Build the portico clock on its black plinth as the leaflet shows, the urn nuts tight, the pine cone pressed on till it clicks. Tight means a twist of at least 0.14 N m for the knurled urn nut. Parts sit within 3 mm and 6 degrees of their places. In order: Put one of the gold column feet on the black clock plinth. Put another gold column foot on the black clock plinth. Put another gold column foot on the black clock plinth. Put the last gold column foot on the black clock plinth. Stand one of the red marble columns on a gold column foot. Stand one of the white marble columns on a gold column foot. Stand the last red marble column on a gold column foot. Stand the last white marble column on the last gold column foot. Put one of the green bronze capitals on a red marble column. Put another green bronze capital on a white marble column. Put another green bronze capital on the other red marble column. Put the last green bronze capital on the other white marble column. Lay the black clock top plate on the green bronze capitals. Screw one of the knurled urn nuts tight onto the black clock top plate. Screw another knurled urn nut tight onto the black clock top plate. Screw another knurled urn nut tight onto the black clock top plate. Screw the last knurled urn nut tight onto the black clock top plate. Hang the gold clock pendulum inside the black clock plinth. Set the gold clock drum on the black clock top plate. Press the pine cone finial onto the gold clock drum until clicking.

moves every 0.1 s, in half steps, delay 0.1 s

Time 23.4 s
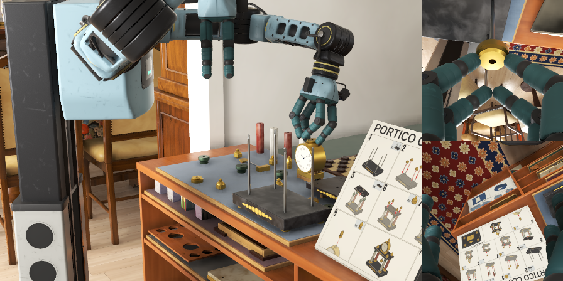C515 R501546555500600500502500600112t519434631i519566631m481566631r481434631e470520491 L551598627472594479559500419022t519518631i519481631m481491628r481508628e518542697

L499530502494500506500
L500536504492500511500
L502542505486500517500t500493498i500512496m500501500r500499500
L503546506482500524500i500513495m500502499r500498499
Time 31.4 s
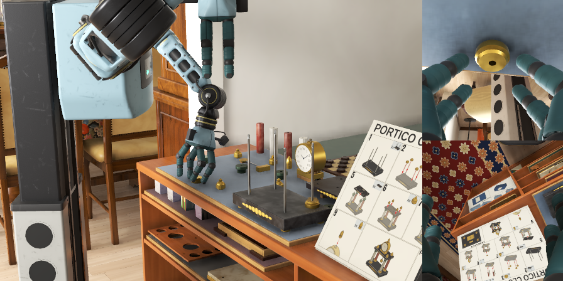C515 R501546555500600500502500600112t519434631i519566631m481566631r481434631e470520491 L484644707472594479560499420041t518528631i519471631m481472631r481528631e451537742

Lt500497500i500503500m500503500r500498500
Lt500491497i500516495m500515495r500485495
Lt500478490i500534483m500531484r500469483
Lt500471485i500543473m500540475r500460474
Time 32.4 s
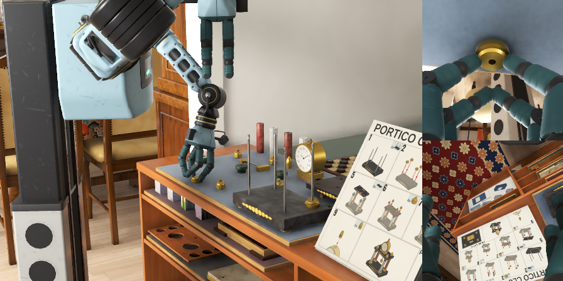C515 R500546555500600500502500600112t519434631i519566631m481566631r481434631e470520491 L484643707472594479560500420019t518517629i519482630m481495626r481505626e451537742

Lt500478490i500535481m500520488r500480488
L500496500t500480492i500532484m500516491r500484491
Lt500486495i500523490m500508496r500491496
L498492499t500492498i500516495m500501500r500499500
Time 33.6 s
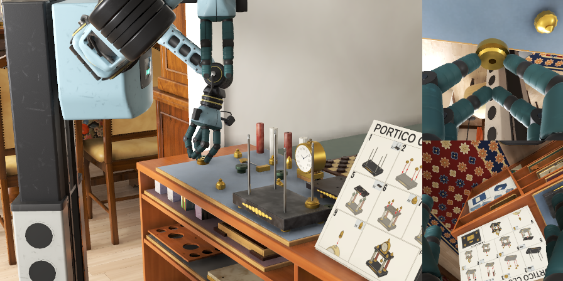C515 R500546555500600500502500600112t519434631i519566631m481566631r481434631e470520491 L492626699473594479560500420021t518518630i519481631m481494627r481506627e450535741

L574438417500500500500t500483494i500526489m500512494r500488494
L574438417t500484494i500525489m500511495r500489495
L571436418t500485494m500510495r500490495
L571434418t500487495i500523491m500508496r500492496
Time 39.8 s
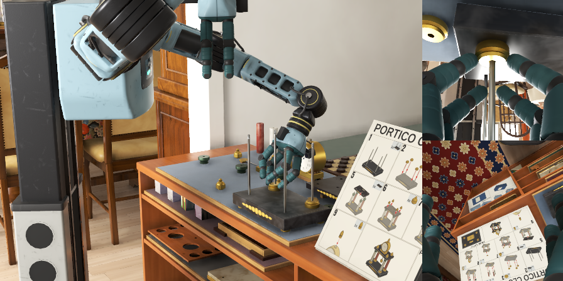C515 R501546555500600500502500600112t519434631i519566631m481566631r481434631e470520491 L534633660450579464559500419034t518525632i519475632m481484629r481515629e501561717

Lt500506500i500494499m500487502r500514502
Lm500492501r500508501
hold
L499496502i500501500r500503500
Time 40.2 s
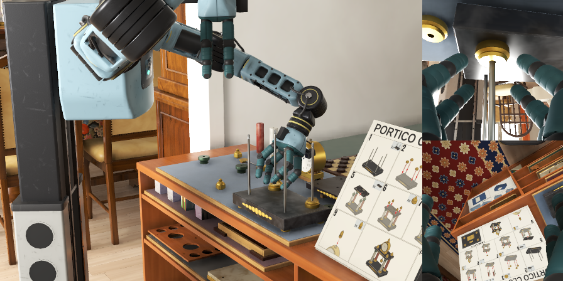C515 R500546555500600500502500600112t519434631i519566631m481566631r481434631e470520491 L534633660450579464559500419046t518531632i519469631m481471631r481529631e501561717

L511476508
L525454520
L540428531501504498500e513466500
L546412536502514496500e522460494
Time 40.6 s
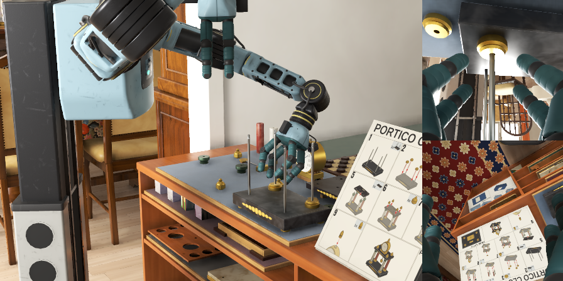C515 R500546555500600500502500600112t519434631i519566631m481566631r481434631e470520491 L538626663450579464559500419046t518531632i519469631m481470631r481531631e502558718

L545402535505532491500e528456486
L537400533508552486500e531454480
L524400527508566481500e527450483
L513402523507574479500
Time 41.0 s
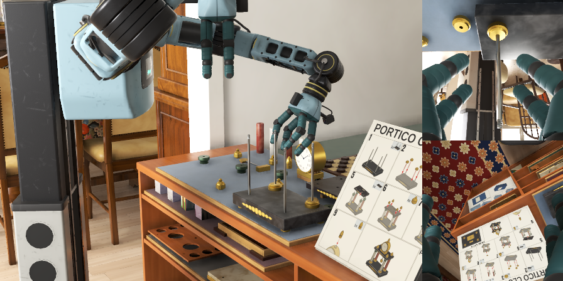C515 R501547555500600500502500600112t519434631i519566631m481566631r481434631e470520491 L545609670450584480535499406045t518531632i519469631m481470631r481531631e506549716

L498406517505576478500
L484410512503576477500e501450507
L468418508501576478500e491446518
L455428503498576478500e477444526
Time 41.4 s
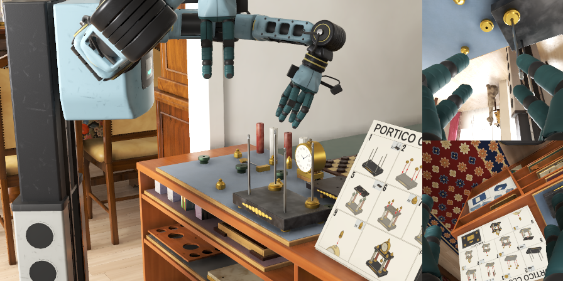C515 R501546555500600500502500600112t519434631i519566631m481566631r481434631e470520491 L544593673459591503490499401045t518531632i519469631m481470631r481531631e506540718

L440442502495576479500e469450533
L431458501493576480500e458464541
L427484504490572481500
L430508508488570484500
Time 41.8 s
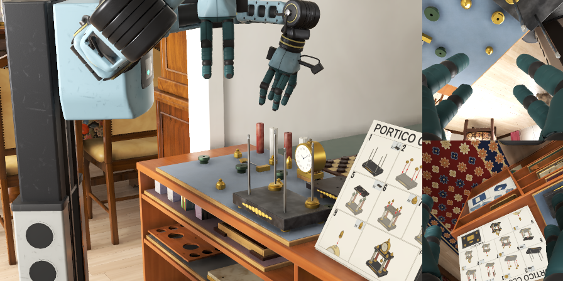C515 R500547555500600500502500600112t519434631i519566631m481566631r481434631e470520491 L534586673477596515447500415045t518531632i519469631m481470631r481531631e499533725

L441538513485570485500
L451562519484572487500
L466582520482574488500
L478594520481574490500
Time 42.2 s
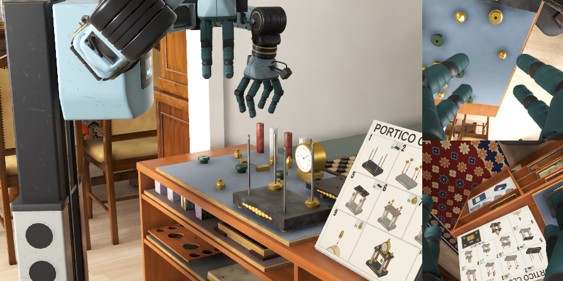C515 R500546555500600500502500600112t519434631i519566631m481566631r481434631e470520491 L525595676492599513416500446045t518531632i519469631m481470631r481531631e488537733

L488604518480572491500
L493610517479566493500
L495612513484548496500
L497610510490530497500
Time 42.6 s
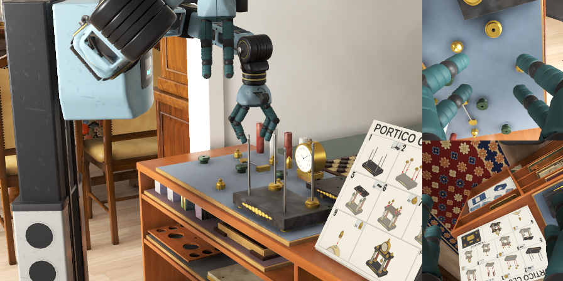C515 R500546555500600500502500600112t519434631i519566631m481566631r481434631e470520491 L524615679499600503401499483045t518531632i519469631m481470631r481531631e480542736

L497602505495514497500
L496590503
L497576501
L497562501
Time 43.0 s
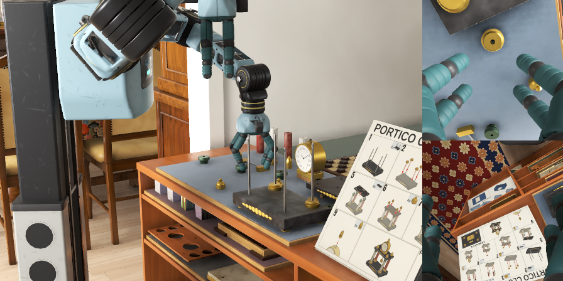C515 R501546555500600500502500600112t519434631i519566631m481566631r481434631e470520491 L524631680500600500401500490045t518531632i519469631m481470631r481531631e481547735

L497538501
L497518501
hold
hold
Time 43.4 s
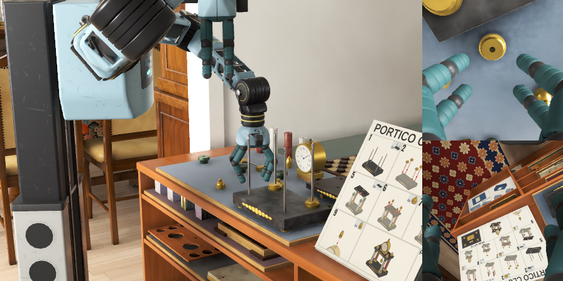C515 R500546555500600500502500600112t519434631i519566631m481566631r481434631e470520491 L524637680500600500401500490045t518531632i519469631m481470631r481531631e482548734

hold
L498514499500494500500
L497528501500488500500
L496536500500488500500
L496534498500492500500
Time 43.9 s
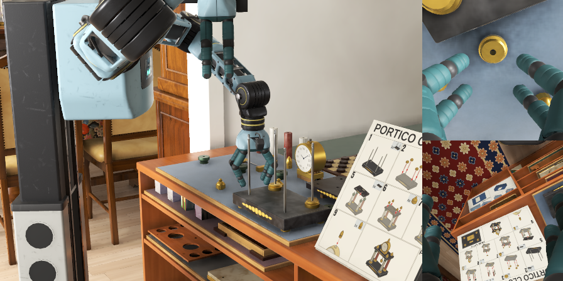C515 R501546555500600500502500600112t519434631i519566631m481566631r481434631e470520491 L524641680500600500401500484045t518531632i519469631m481470631r481531631e483550734

L498528499
L498522499
L498514499
L497506501
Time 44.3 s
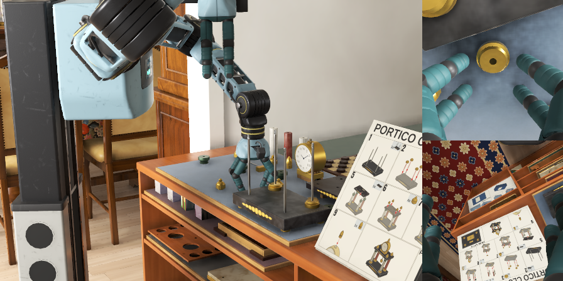C515 R501546555500600500502500600112t519434631i519566631m481566631r481434631e470520491 L524645680500600500401500483045t518531632i519469631m481470631r481531631e485552733

hold
hold
hold
Lt500493500i500506500m500506500r500494500
Lt500487500i500512500m500512500r500488500
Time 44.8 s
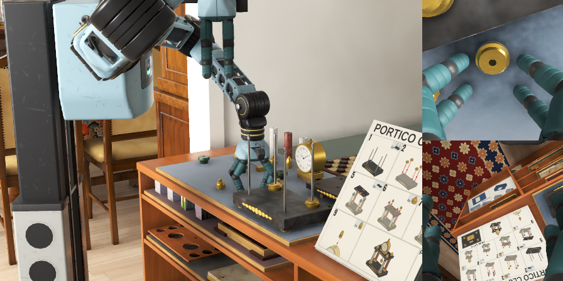C515 R500546555500600500502500600112t519434631i519566631m481566631r481434631e470520491 L524645680500600500401500483044t518530632i519470631m481470631r481530631e485552733

Lt500487499i500512500m500512500r500488500
Lt500494499i500510500m500507500r500489500
Lt500500499i500499500m500505500r500495500
Lt500493498i500509497m500508497r500493498
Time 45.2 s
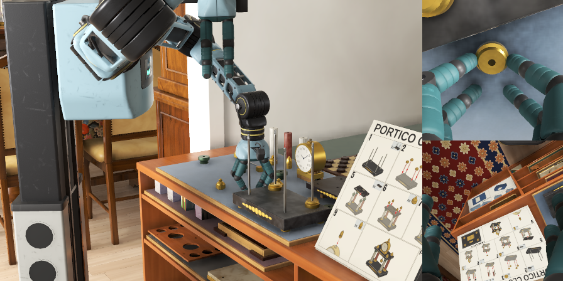C515 R500546555500600500502500600112t519434631i519566631m481566631r481434631e470520491 L524645680500600500401500483027t518521631i519478632m481481631r481518631e485552733

Li500510497m500508497r500494498
Lr500495498
hold
L500498500
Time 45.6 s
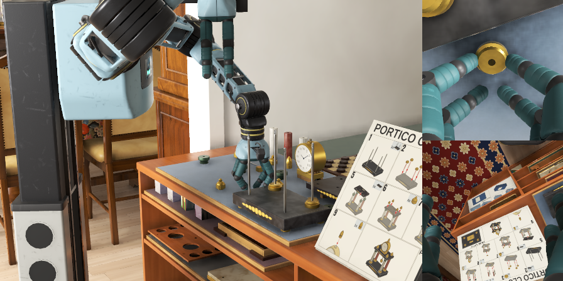C515 R500546555500600500502500600112t519434631i519566631m481566631r481434631e470520491 L524645680500600500401500483024t518519631i519479631m481488628r481512629e485552733

hold
L500498500
L498498499
L498496499
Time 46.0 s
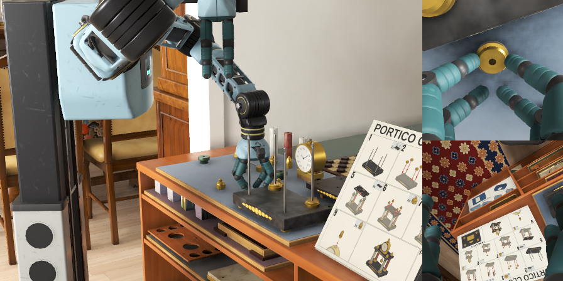C515 R500546555500600500502500600112t519434631i519566631m481566631r481434631e470520491 L524645680500600500401500483023t518519631i519480631m481489628r481512629e485552733

L497492501
L497476501
L498456499t500493498i500510497m500503500r500497499
L497428496500504500500t500492498i500512496m500504499r500496499
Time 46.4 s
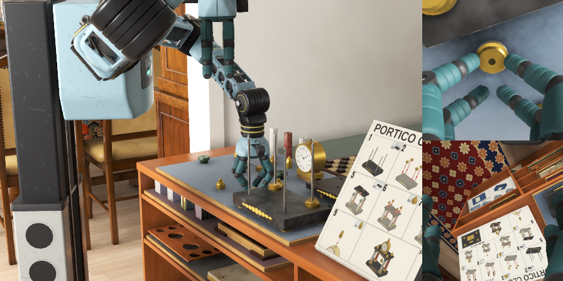C515 R501546555500600500502500600112t519434631i519566631m481566631r481434631e470520491 L524641680500600500401500483022t518518631i519480631m481489628r481512629e483550734

L497404494500508500500t500491497i500513495m500505498r500495498
L491388486500514500500t500490497i500515495m500505498r500495498
L488382480500516500500t500489497i500517494m500505498r500495498e488462509
L484380471499518502500t500489496i500518494m500505498r500495498
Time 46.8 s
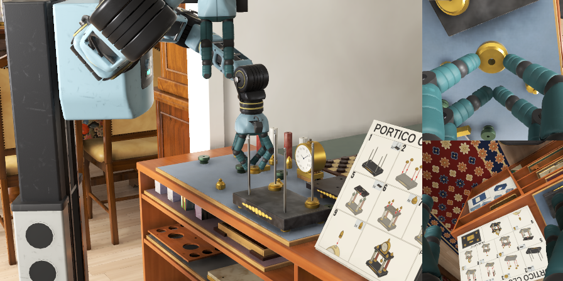C515 R500546555500600500502500600112t519434631i519566631m481566631r481434631e470520491 L523623678501600500401501490021t518517631i519480631m481494627r481507627e479545736

L480382462501518503500t500488496i500519493m500506498r500494498
L477388449501518503500t500487495i500521492m500507497r500493497
L479392438502516501500t500488496i500520493m500506498
L480400428t500489496i500518494m500504498r500496498
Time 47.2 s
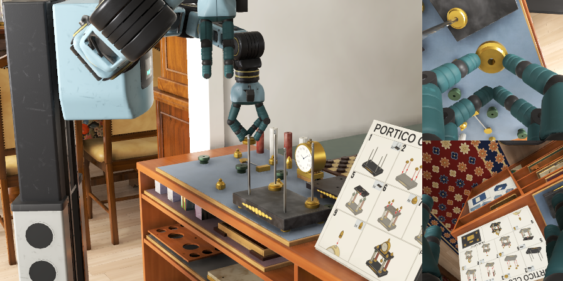C515 R500546555500600500502500600112t519434631i519566631m481566631r481434631e470520491 L520603670500600500400500500021t518517631i519480631m481494627r481507627e482540736

L484406416t500490497i500516495m500502499r500498499
L495418404499502502500t500491497i500515495m500501499r500499499
L507430395t500492498i500514496m500501500r500499500e600466424
L528450390t500493498i500513496m500499500r500501500
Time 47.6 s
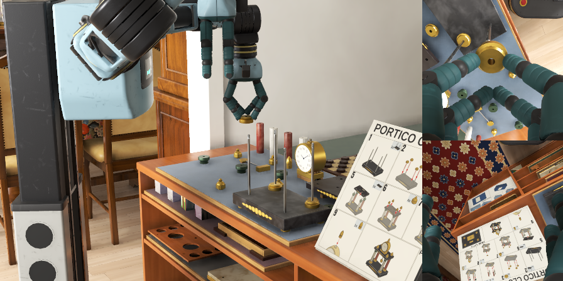C515 R500546555500600499502501600112t519434631i519566631m481566631r481434631e470520491 L519588654500600501400500503021t518517631i519480631m481494627r481507627e497535726

L545472390
L560496401i500511496m500499500r500501500
L569516414t500493498m500499501r500501501
L566532436
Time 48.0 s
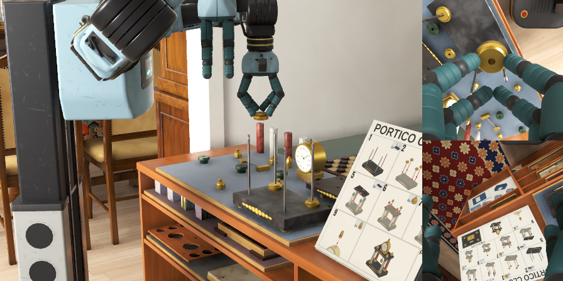C515 R501547554500600500502500600112t519434631i519566631m481566631r481434631e470520491 L529585636499600501400499503021t518518631i519480631m481493628r481509628e512533710

L556544455i500512496
L539546473
L525544488i500511497
L512530495t500494498i500510497m500499500r500501500
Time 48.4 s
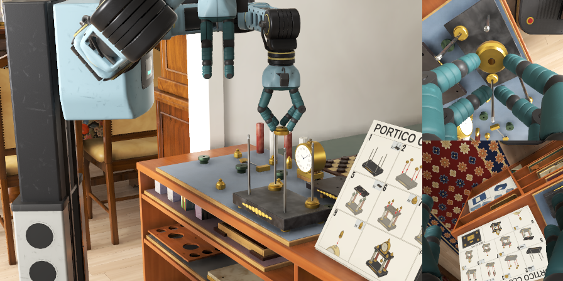C515 R501547555500600500502500600112t519434631i519566631m481566631r481434631e470520491 L537593629499600501400499503021t518518631i519480631m481492628r481509629e516536703

Li500509497
Lm500498500r500502500
Lr500501500
Li500511497m500501500r500499500
Lt500492498i500513496m500503499r500497499
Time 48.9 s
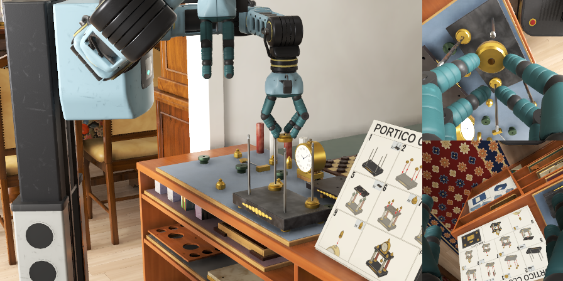C515 R500547555500600500502500600112t519434631i519566631m481566631r481434631e470520491 L538595629500600500400500503022t518518631i519480631m481491628r481510629e516537702

Lt500491497i500515495m500504498r500495498
L496500503i500514495m500503499r500497499
Lt500493498i500512496m500501500r500499500
L498498504m500499501r500501501
L498498504t500494498i500510497m500498501r500502501
Lt500495498i500509497m500497501r500503501
Lm500497501r500503501
Lt500496499i500508498m500497501r500503501
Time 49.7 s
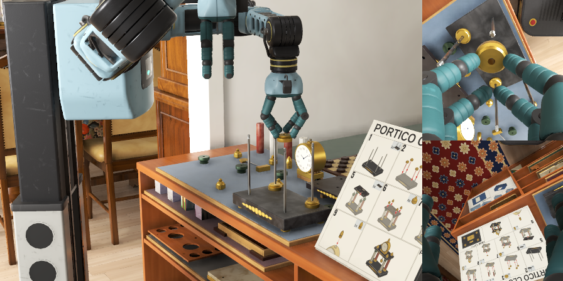C515 R501547555500600500502500600112t519434631i519566631m481566631r481434631e470520491 L538595630500600500400500503022t518518631i519480631m481490629r481511629e516537703

L497500496t500494498i500510497m500501500r500500499
L498502487t500492498i500513496m500504499r500496499
L497504480t500491497m500504498r500496498
L496506478i500514495m500504498r500496498
L496506482i500513495m500501499r500499499
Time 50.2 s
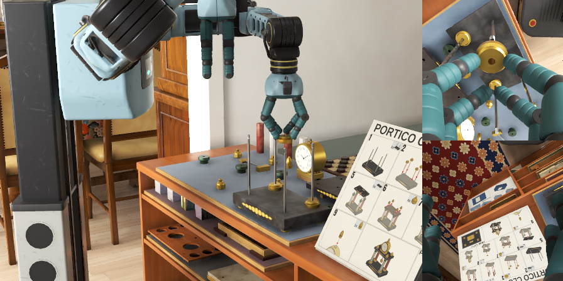C515 R501546555500600500502500600112t519434631i519566631m481566631r481434631e470520491 L538596627500600500400500503021t518518631i519480631m481493628r481508628e517538700

L497508489t500493498i500512496
L496508495m500499501r500501501
L496510498
L497510501
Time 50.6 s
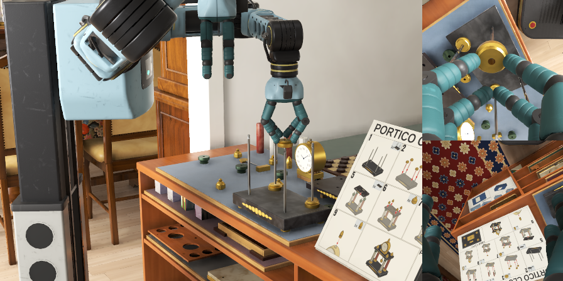C515 R501547555500600500502500600112t519434631i519566631m481566631r481434631e470520491 L537597625500600500400500503021t518518631i519480631m481493628r481508628e518539698

L499512502
Li500511497
L497504501t500494498i500510497m500499500r500501500
Lm500498500
